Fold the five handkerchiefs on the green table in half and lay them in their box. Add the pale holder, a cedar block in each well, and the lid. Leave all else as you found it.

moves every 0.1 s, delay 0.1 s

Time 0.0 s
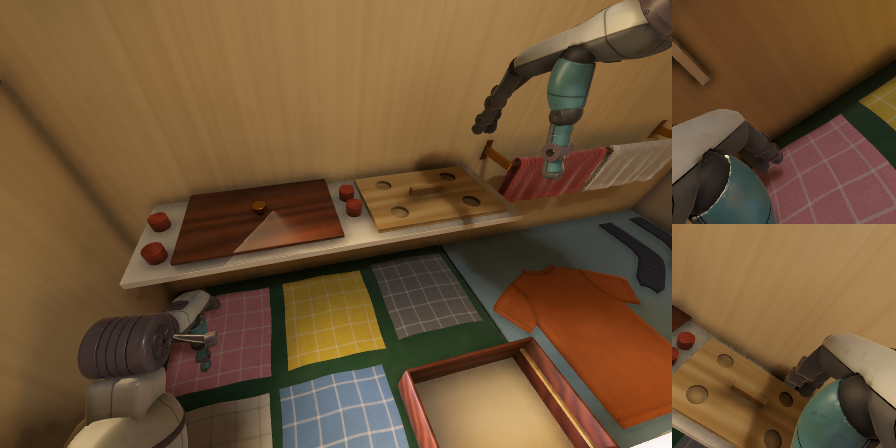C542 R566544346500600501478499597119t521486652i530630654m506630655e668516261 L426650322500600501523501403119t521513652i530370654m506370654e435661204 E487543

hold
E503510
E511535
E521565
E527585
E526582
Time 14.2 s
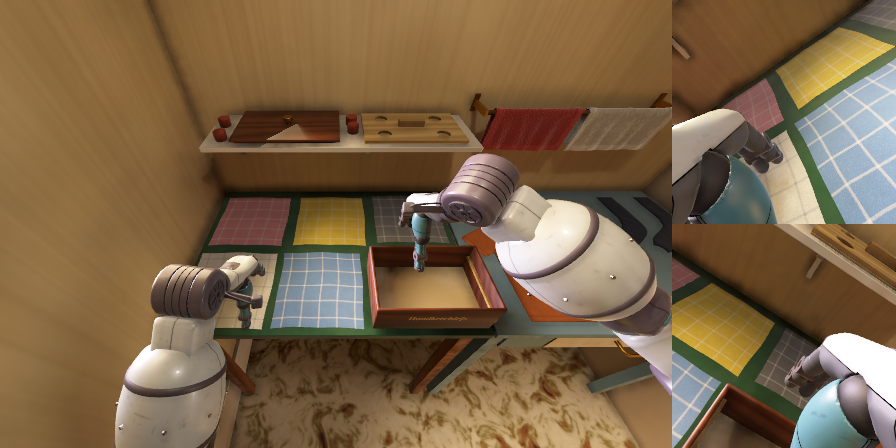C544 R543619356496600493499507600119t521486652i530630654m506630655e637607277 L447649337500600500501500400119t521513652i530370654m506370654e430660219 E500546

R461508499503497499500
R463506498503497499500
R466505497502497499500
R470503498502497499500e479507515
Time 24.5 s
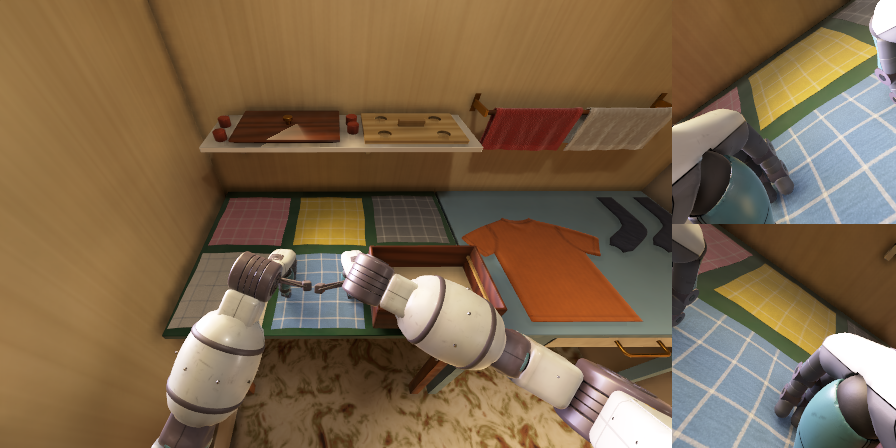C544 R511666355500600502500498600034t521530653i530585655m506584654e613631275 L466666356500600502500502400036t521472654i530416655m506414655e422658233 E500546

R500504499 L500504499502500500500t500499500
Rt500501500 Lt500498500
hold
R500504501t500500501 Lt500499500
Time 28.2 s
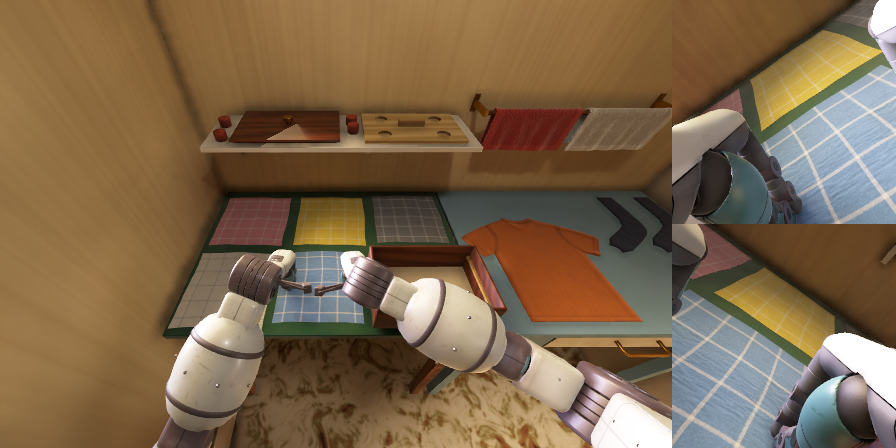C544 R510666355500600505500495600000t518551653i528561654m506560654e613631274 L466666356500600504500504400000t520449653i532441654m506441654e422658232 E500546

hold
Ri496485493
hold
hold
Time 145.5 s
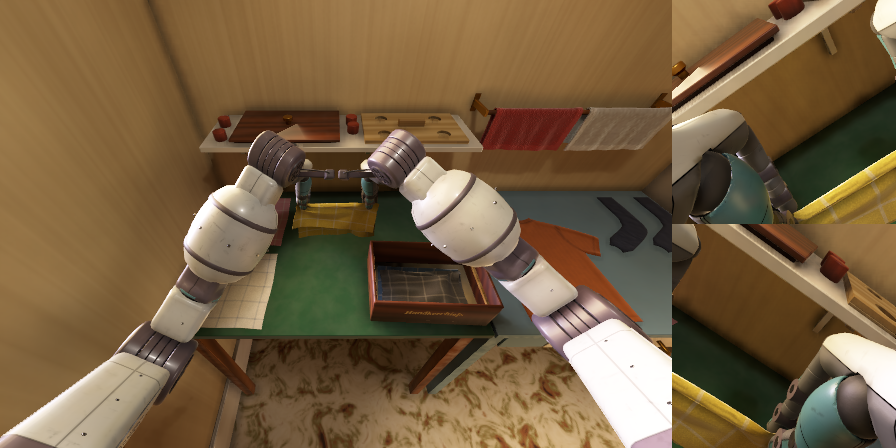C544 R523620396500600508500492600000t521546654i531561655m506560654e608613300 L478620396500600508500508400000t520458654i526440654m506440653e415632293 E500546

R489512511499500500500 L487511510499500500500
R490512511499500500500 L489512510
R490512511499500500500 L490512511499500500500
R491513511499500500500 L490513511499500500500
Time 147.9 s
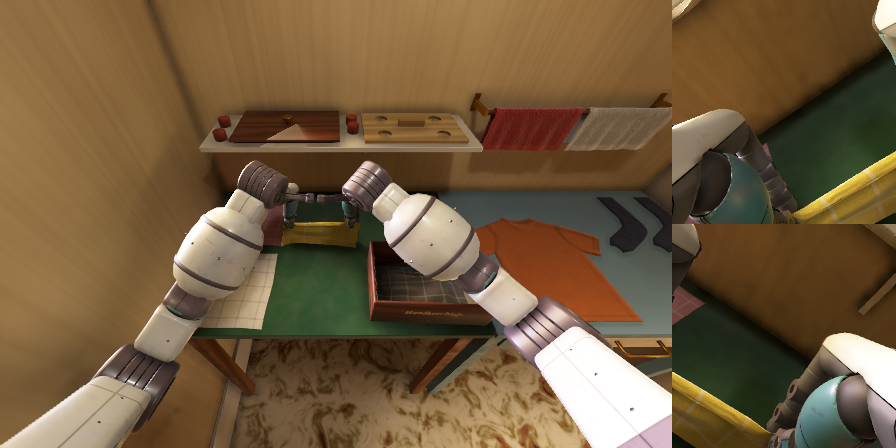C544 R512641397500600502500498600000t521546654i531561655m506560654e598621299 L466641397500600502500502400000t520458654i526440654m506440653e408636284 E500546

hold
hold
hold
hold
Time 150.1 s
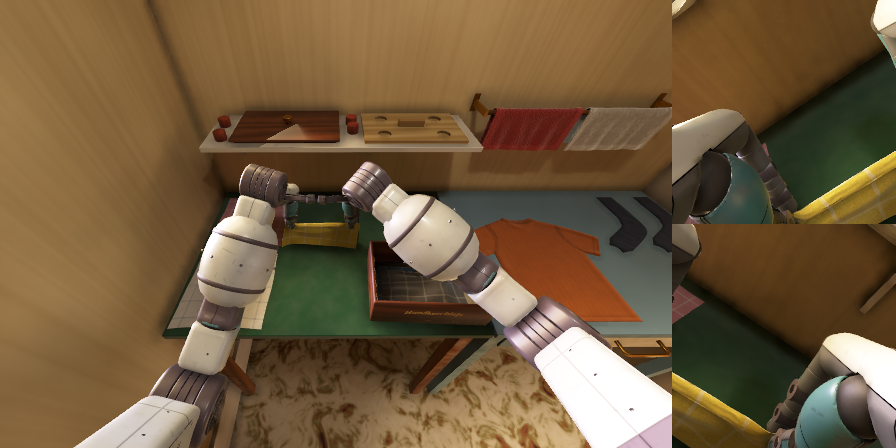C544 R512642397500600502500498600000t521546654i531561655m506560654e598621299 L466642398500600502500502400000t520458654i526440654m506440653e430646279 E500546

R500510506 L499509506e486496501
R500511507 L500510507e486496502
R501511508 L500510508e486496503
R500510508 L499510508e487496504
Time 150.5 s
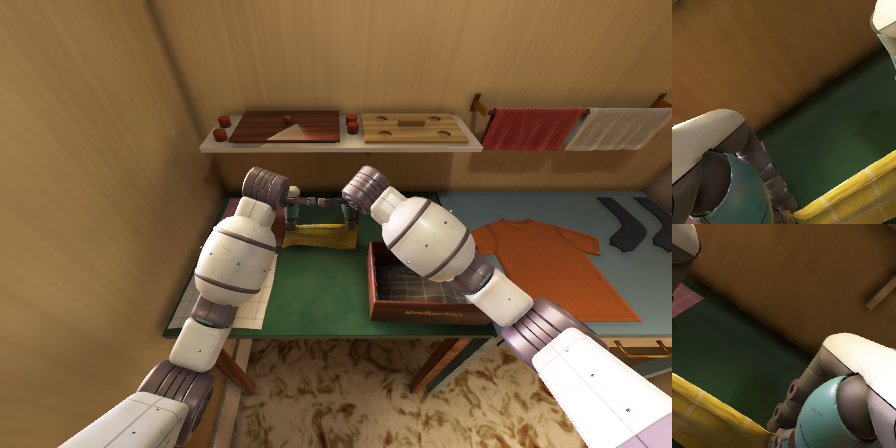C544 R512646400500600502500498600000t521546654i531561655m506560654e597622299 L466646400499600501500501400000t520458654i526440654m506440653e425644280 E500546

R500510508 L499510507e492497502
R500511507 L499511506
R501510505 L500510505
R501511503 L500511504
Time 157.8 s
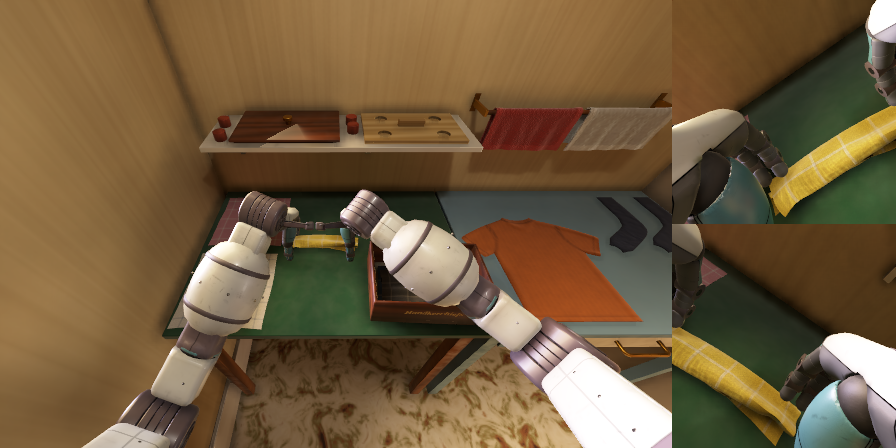C544 R510655384500600497500503600080t521507653i530608654m506608654e600627292 L466654384500600497500497400080t521492653i530392655m506391654e419649268 E500546

R499508488497500500500 L499509488497500500500
R500509489 L500509489
R500510490498500500500 L500509491498500500500
R500508492 L500508493
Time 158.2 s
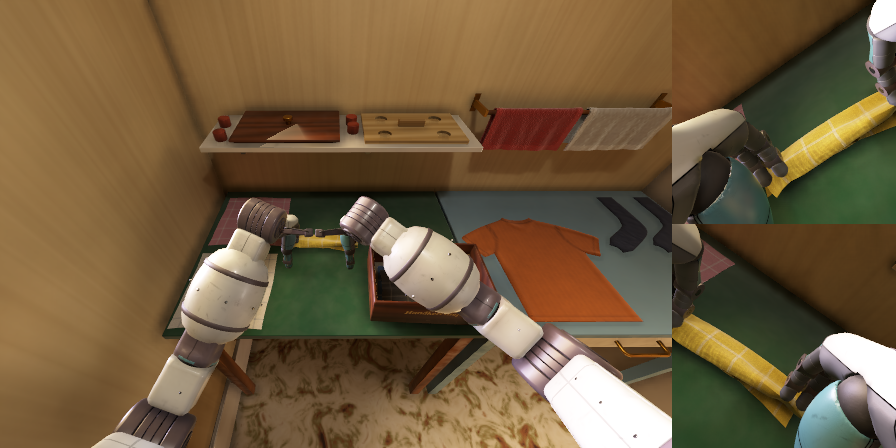C544 R510658379500600494500506600080t521507653i530608654m506608654e601628289 L466658379500600494500494400080t521492653i530392655m506391654e418650264 E500546

R499505495 L500506495
R500503498499500500500 L499503497499500500500
hold
R500500500 L500500500
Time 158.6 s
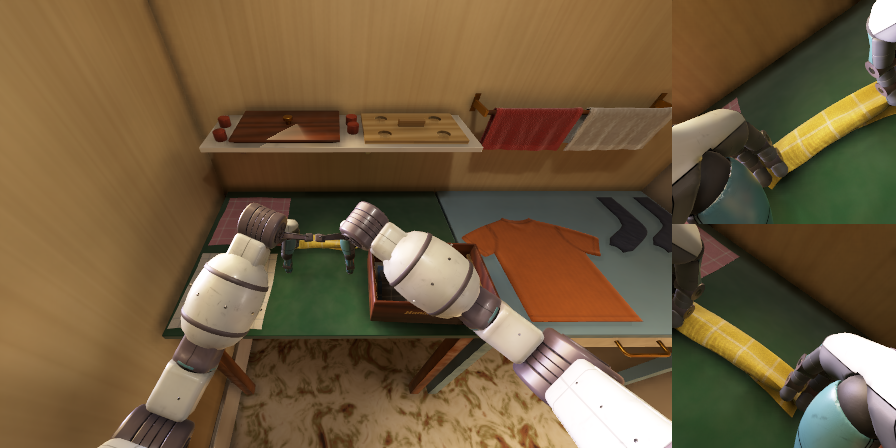C544 R510660377500600492500508600080t521507653i530608654m506608654e601630288 L466660377500600492500492400080t521492653i530392655m506391654e418651262 E500546

hold
hold
hold
R499503500
R499505500
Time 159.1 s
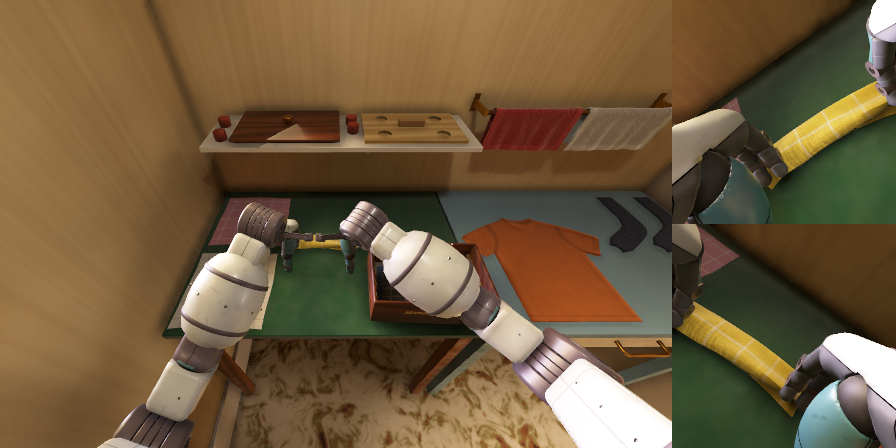C544 R510660377500600492500508600080t521507653i530608654m506608654e601630288 L466660377500600492500492400080t521492653i530392655m506391654e418650262 E500546

R499507500
R499507501
R499507501
R500507501
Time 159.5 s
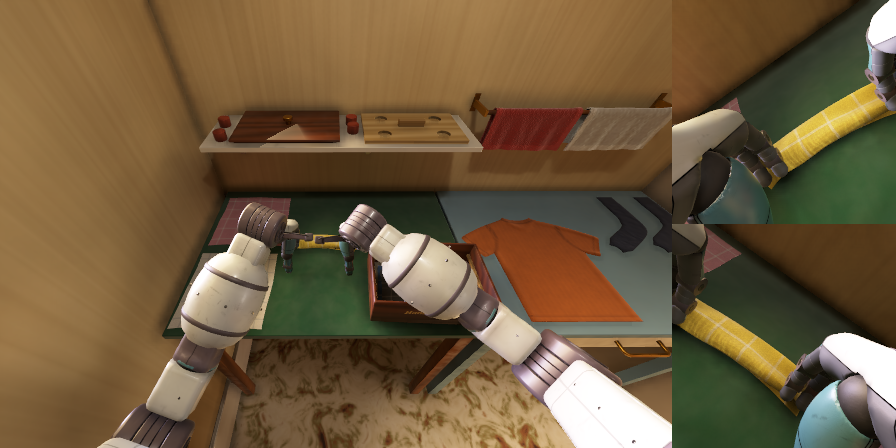C544 R510663378500600492500508600080t521507653i530608654m506608654e600630287 L466660377500600492500492400080t521492653i530392655m506391654e418650262 E500546

R500506501
R500506502
hold
R500502501
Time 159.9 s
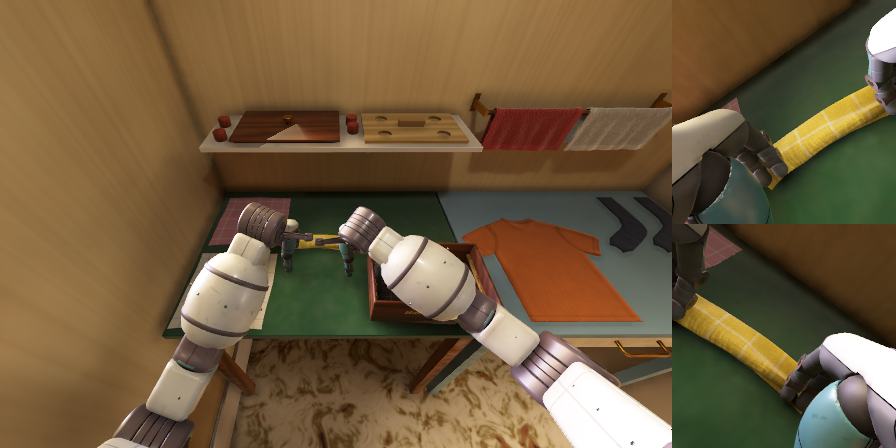C544 R510665378500600492500508600080t521507653i530608654m506608654e600631287 L466660377500600492500492400080t521492653i530392655m506391654e418650262 E500546

hold
hold
R500501498
R501501496
R501501493m501501501
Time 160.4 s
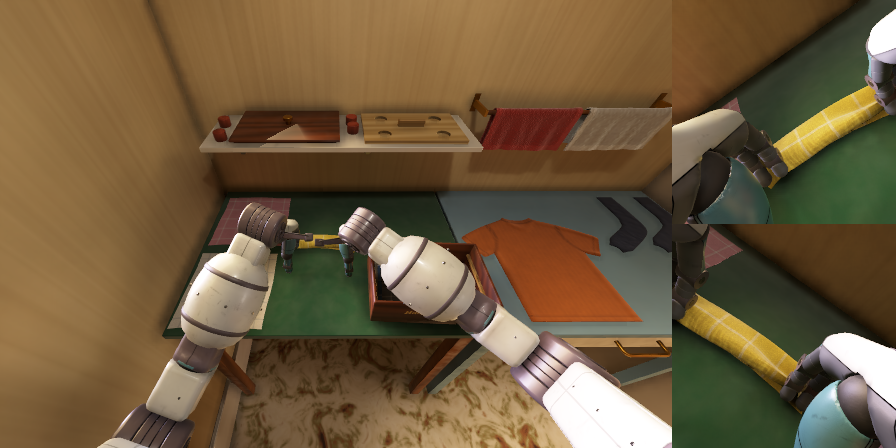C544 R510665378500600492500508600080t521507653i530608654m506608654e600631286 L466660377500600492500492400080t521492653i530392655m506391654e418650262 E500546

R500501491e505499497
R500501490
R500501489
R500501489m500499500
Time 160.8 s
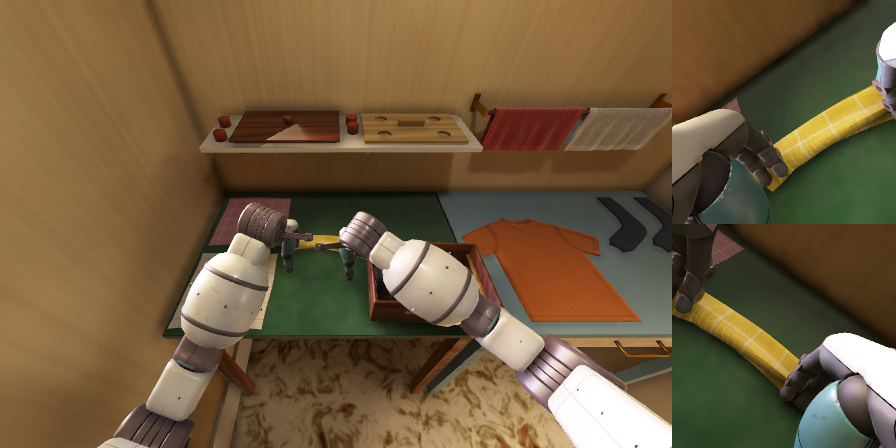C544 R510665375500600492500508600082t521507653i530609654m506610655e601631285 L466660377500600492500492400080t521492653i530392655m506391654e418651262 E500546

R500501489
R500501489m499498500
R500501488
R500501489m499498499
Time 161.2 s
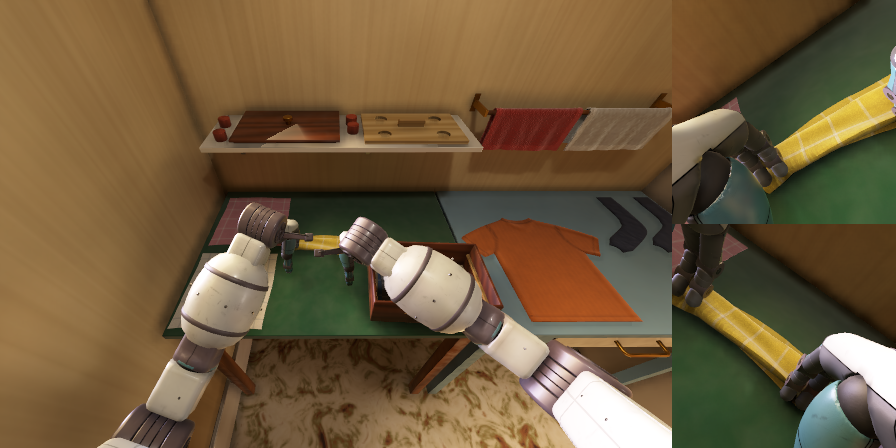C544 R510665370500600492500508600081t521507653i530609654m506610655e603632283 L466660377500600492500492400080t521492653i530392655m506391654e418651262 E500546

R501501490
R500501492
R500500494
hold
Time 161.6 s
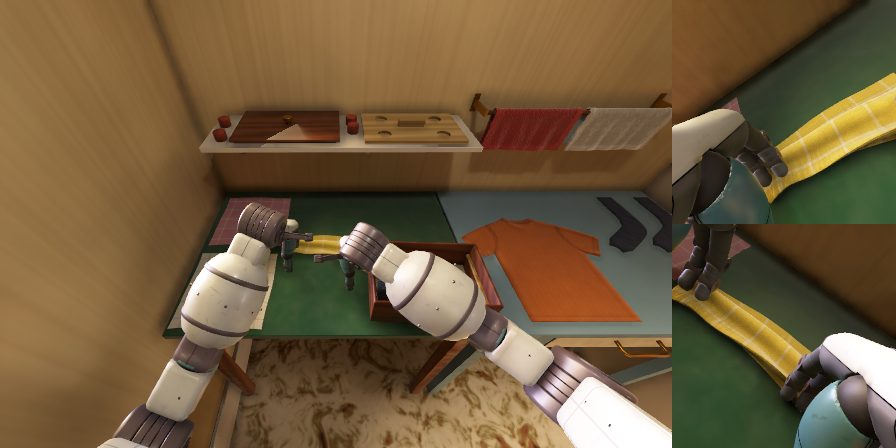C544 R510665366500600492500508600081t521507653i530609654m505608654e604633281 L466660377500600492500492400080t521492653i530392655m506391654e418651262 E500546

Rm500501501
hold
hold
Rm501500500
R500501500
R500502500
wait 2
R500497501500500500500m500501500 L500498501
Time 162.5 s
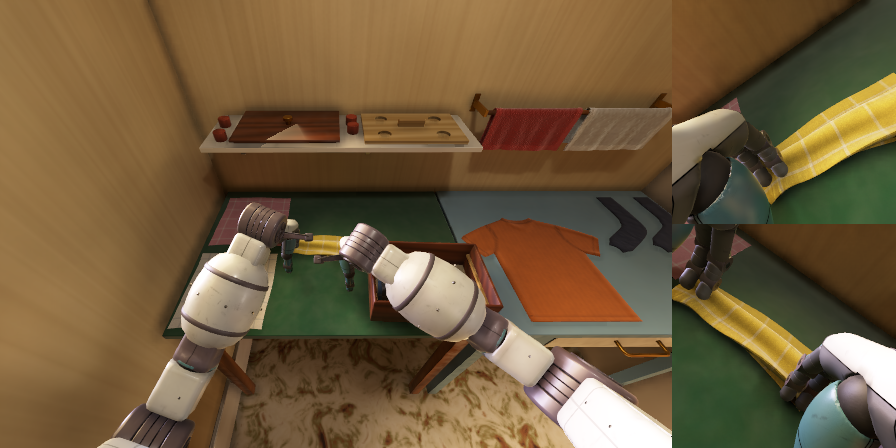C544 R510665366500600492500508600081t521507653i530608654m506608654e604633280 L466660377500600492500492400080t521492653i530392655m506391654e418650262 E500546

R500491502 L500496501501500500500
R500485503501500500500 L500493502502500500500
R500484504502500500500 L500494503
R500488507502500500500 L500495506502500500500
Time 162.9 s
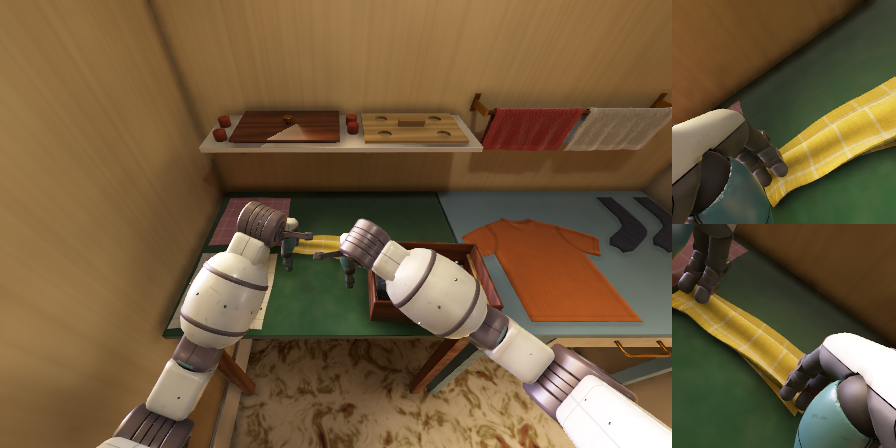C544 R510661367500600493500507600081t521507653i530608654m506609654e604632281 L466658378500600493500493400080t521492653i530392655m506391654e418650262 E500546

R500493511502500500500e500495508 L500497508502500500500
R500496515502499500500 L500499510502500500500
R500496519502499500500 L500499512502500500500
R501496522502500500500 L500499514502500500500
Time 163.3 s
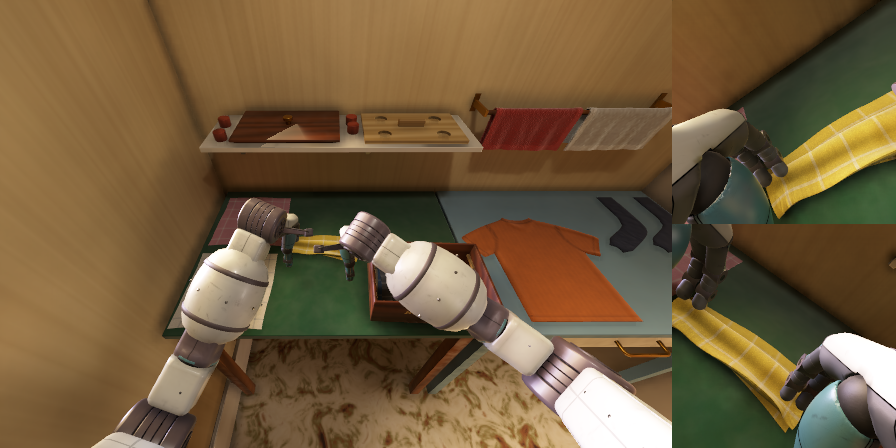C544 R510658372500600496500504600081t521507653i530608654m506609654e604630284 L466657381500600496500496400080t521492653i530392655m506391654e418650264 E500546

R501497524502500500500 L500499516502500500500
R501498526502500500500 L500499518503500500500
R501499528503500500500 L500499518
R501499528e494494512 L500500519502500500500
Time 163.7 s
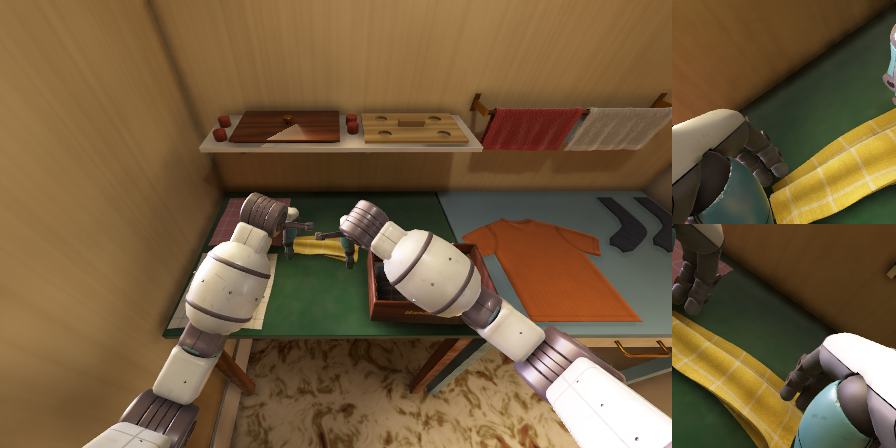C544 R510657382500600498500502600081t521507653i530608654m506609654e601629288 L466656388500600499500499400080t521492653i530392655m506391654e419649268 E500546

R501499527503500500500e495494512 L500499520503500500500
R501499527e494494511 L501500519
R500500526503500500500e493495510 L501500518503500500500
R500500526503500500500 L500499520503500500500
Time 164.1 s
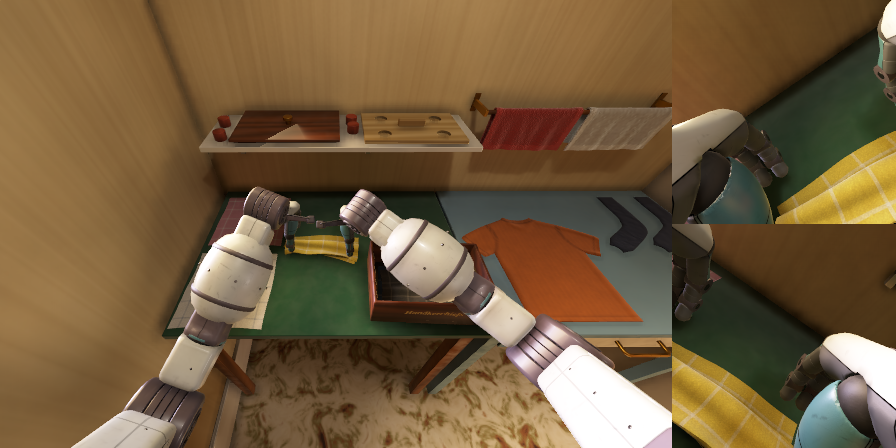C544 R511657393500600501500499600081t521507653i530608654m506609654e599627293 L466656396500600501500501400080t521492653i530392655m506391654e421647272 E500546

R500501525503500500500 L500502521503500500500
R500501526504500501500 L500502523503500500500
R501503527504500501500 L500503524504500500500e501494512
R501504526504500500500 L500503524504500500500
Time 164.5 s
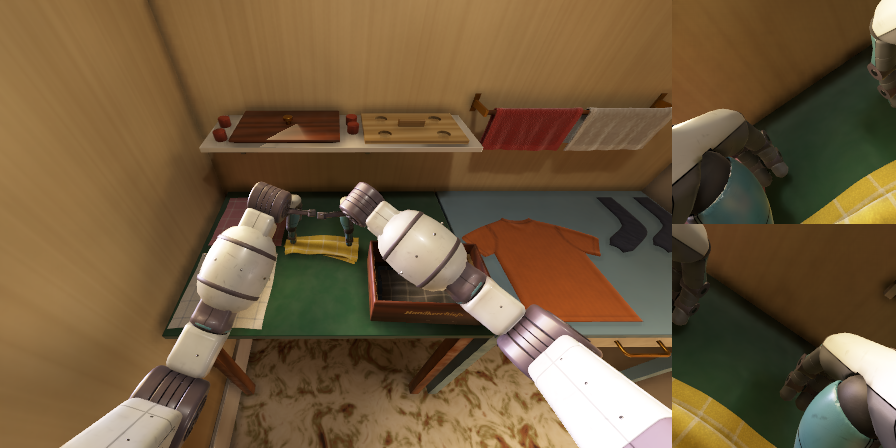C544 R510657404500600505500495600081t521507653i530608654m506609654e595625297 L466656405500600505500505400080t521492653i530392655m506391654e422645277 E500546

R501504524503500500500 L500505522504500500500
R500505519503500500500 L500505519
R501507514 L500508514
R500512509 L500511509
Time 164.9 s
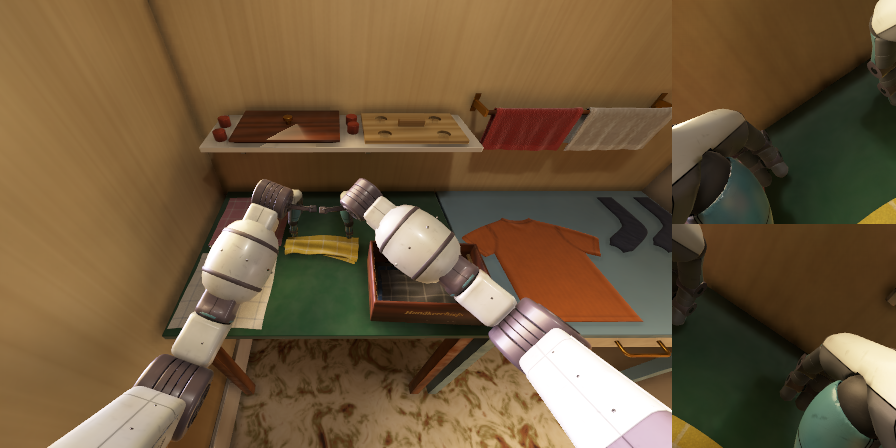C544 R511659413500600509500491600081t521507653i530608654m506609654e592624300 L466659414500600509500509400080t521492653i530392655m506391654e423643281 E500546

R500515506e498501500 L500514506
R500516503 L500516503501500500500
R500513502 L500513502
R500508500 L500508500
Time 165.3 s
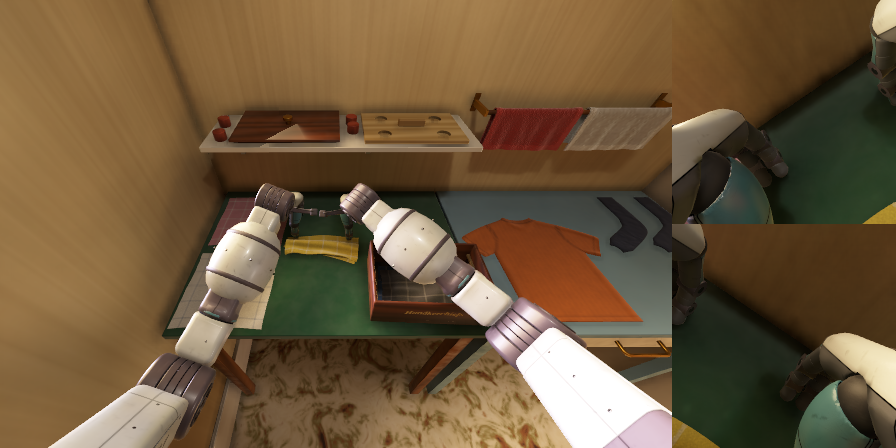C544 R511664415500600509500491600081t521507653i530608654m506609654e591624300 L466664416500600510500510400080t521492653i530392655m506391654e424643282 E500546

R500505499t501501500
hold
Lt500501501
hold
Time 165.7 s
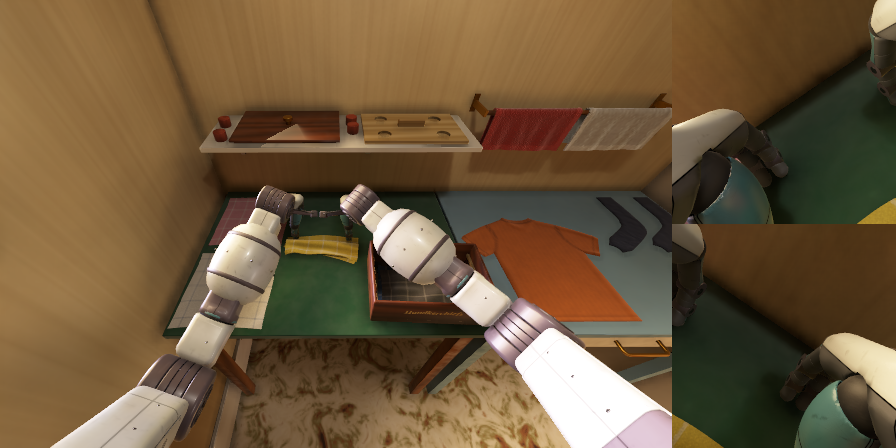C544 R511665416500600509500491600080t521508653i530608654m506609654e590624300 L466665416500600510500510400080t521492653i530392655m506391654e424643282 E500546

R500504501 L500503501
R500504503t502500500 L500503503t500502500
R500504506 L500503506
R500504509 L500503509
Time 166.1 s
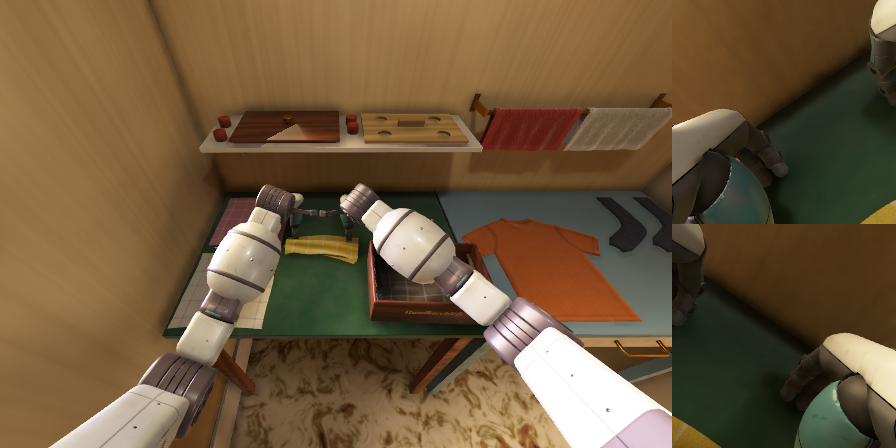C544 R511665416500600509500491600082t521506653i530608654m506609654e590624301 L466665417500600509500509400081t521493653i530392655m506391654e425643283 E500546

R500504511 L499503511t501500500
R500504513t502505501 L499503513t501497500
R500504513t502507501 L499503513e499495508
R500504513t502508501 L500503513t501495500e495493509
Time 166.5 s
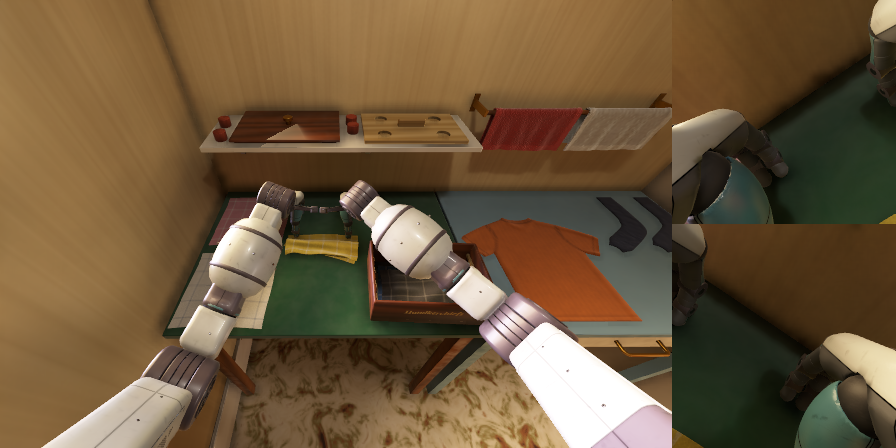C544 R511665420500600508499492600086t521502653i530608654m506609654e588623303 L466665421500600509500509400085t521497653i530392655m506391654e426641285 E500546

R501504513t502509501 L499502513t501494501e492492509
R500504514t501510501 L499502513t501493501e492491509
R500504513t501510500 L499503513e494492509
R500504513 L500503513t501494500e498494508
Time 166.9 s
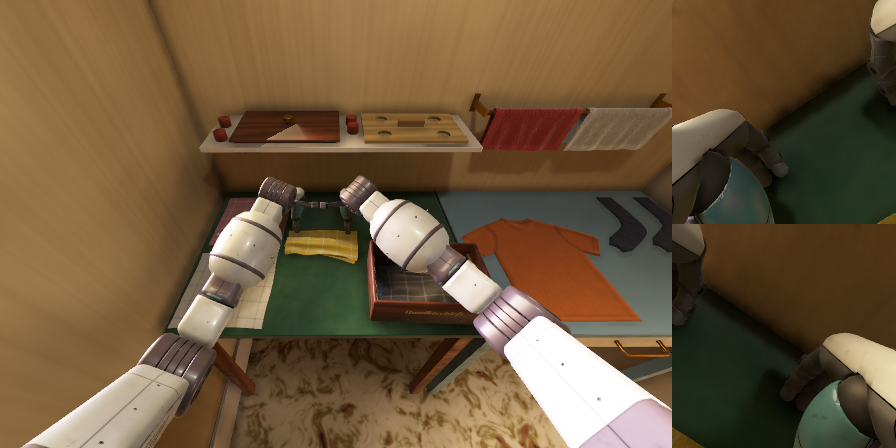C544 R510665425500600508500492600083t522505653i530608654m506609654e585622305 L466665426500600509500509400081t522493653i530392655m506391654e424638290 E500546

R501504513t501508500 L500503512
R501504514t500507500 L500503513
R501504514t500506500 L500503513
R501504513 L500503513
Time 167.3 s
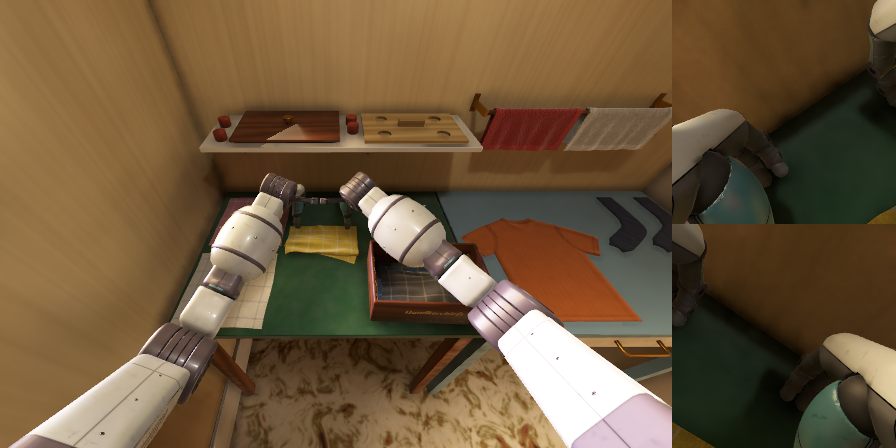C544 R510665429500600508499492600079t522509653i530608654m506609654e583620308 L466665430500600509500509400080t522492653i530392655m506391654e424635294 E500546

R501504513t500505500 L499503513
R501504513 L500503513
R501504513t500504500 L500503512
R501504513t499503501 L500503512t500497500e497492508
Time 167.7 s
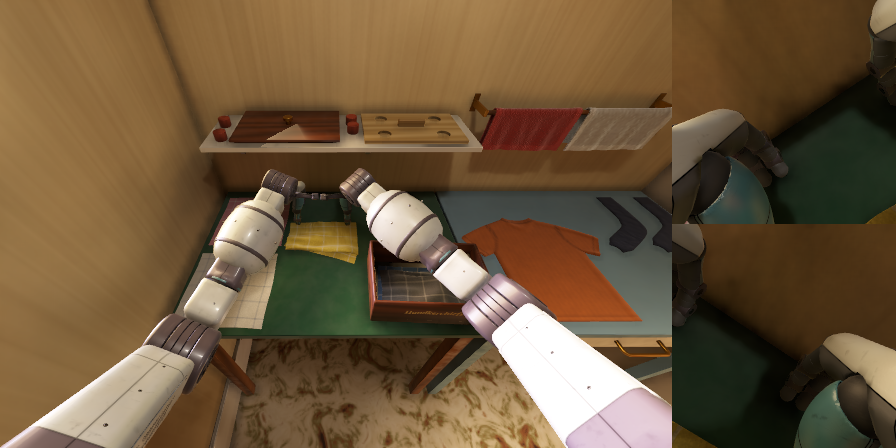C544 R511665434500600508500492600079t522509653i530608654m506609654e580618310 L466665435500600509500509400080t522492653i530392655m506391654e426632297 E500546

R500504513 L499503513e493490509
R500504513 L498503512e493489509
R500504511 L499503510e496492507
R501505509 L500503508t499498501e498495505
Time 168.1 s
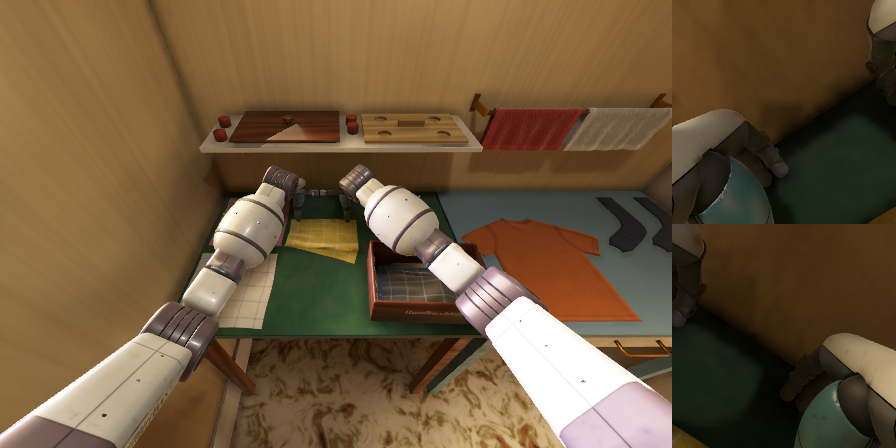C544 R510665439500600508500492600081t520507654i530608654m506609654e577616313 L466665439500600509500509400080t522492653i530392655m506391654e424629301 E500546

R501505505t501505500 L500503506
hold
R501504503
Rt501506500 Lt500496500
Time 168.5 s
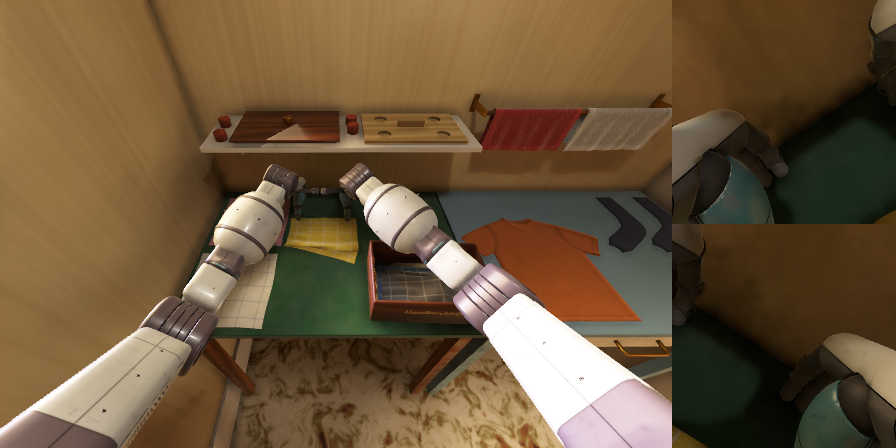C544 R510665440500600508500492600082t521506654i530608654m506609654e576615314 L466665441500600509500509400082t521494654i530392655m506391654e424627304 E500546

hold
Rt501506500 Lt500495500
L500503501
hold
R500500499
R500496497500500500500t501505500
R500491492499500500500
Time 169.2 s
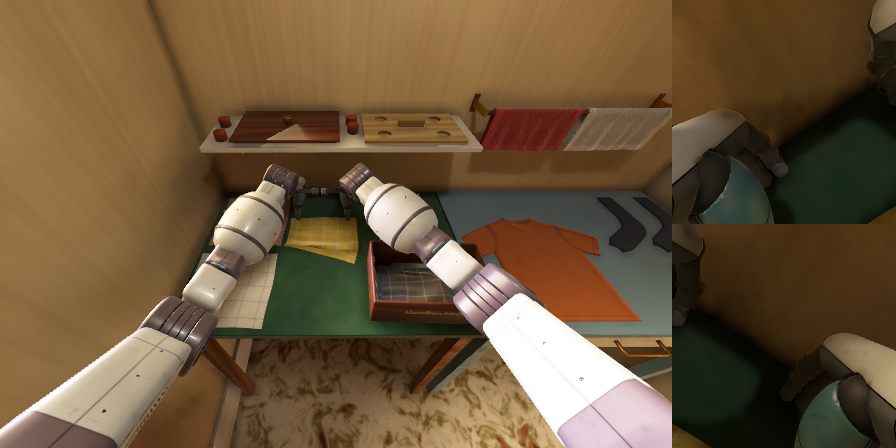C544 R511665440500600508500492600078t521510653i530608654m506609654e576615314 L466665441500600509500509400081t521493654i530392655m506391654e424627303 E500546

R501488487498501500500t500497500e511499498
R500489480498500500500t500495500e514501495 Lt501496499
R500491476498500500500e515504492
R499492473497500500500
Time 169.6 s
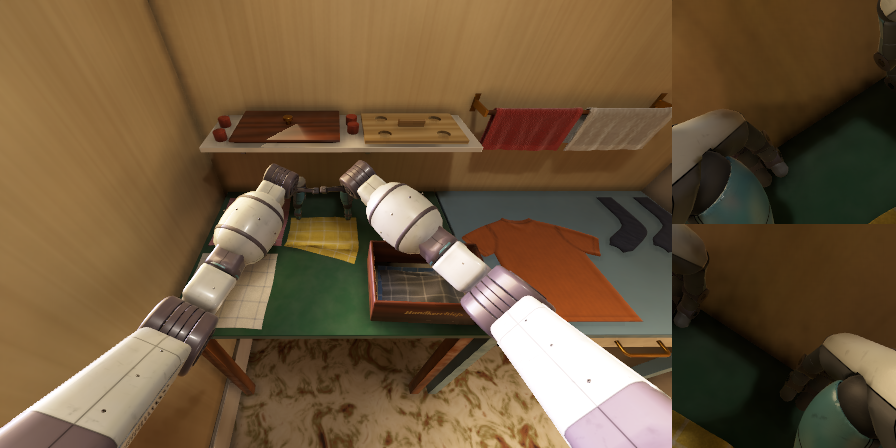C544 R511661435500600507500493600078t522510653i530608654m506609654e580616312 L466665441500600509500509400080t521492653i530392655m506391654e424626303 E500546

R501494471497500500500t500499500 Lt501498500
R500495470497500500500
R500497470497500500500 Lt501499501
R499498471497500500500
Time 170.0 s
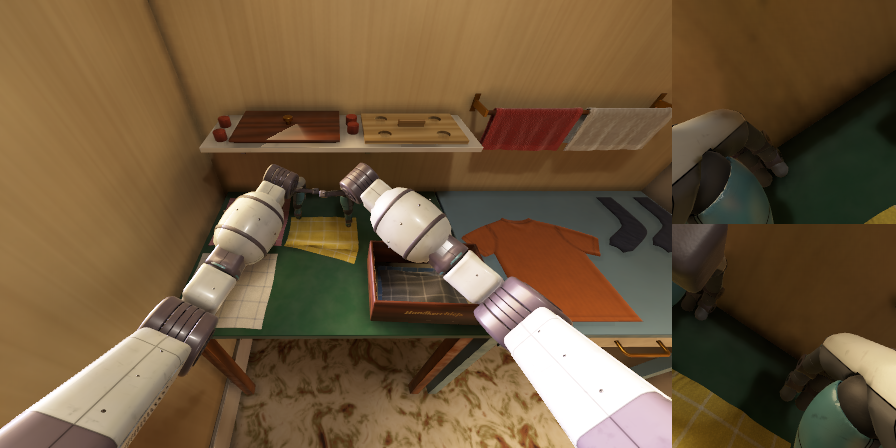C544 R511658423500600504500496600080t522508653i530608654m506609654e586619307 L466665441500600509500509400079t521491653i530392655m506391654e424627303 E500546

R499499471497500500500 Lt501500501
R499500471497500500500e512505490
R497499472497500500500e511504492
R495500471496500500500 Lt501501500
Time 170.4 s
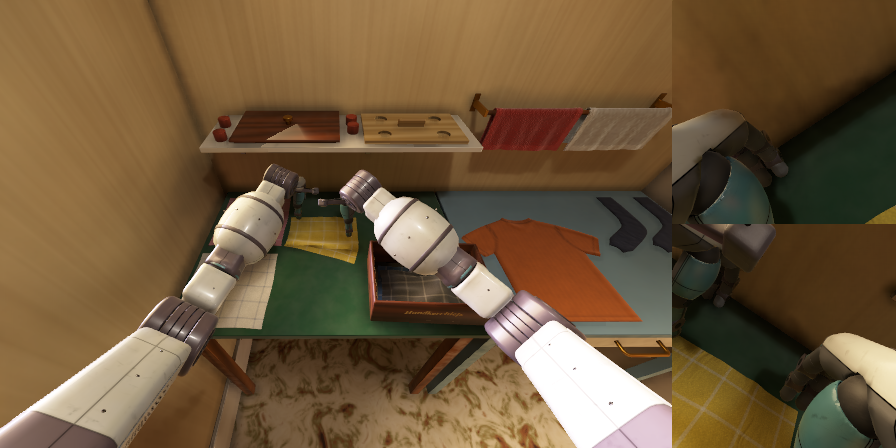C544 R511657411500600501500499600081t522508653i530608654m506609654e591622302 L466665441500600509500509400079t521491653i530392655m506391654e424627303 E500546

R494501471496500500500
R494500472497500500500
R493500473497500500500 Lt501502500
R492501473
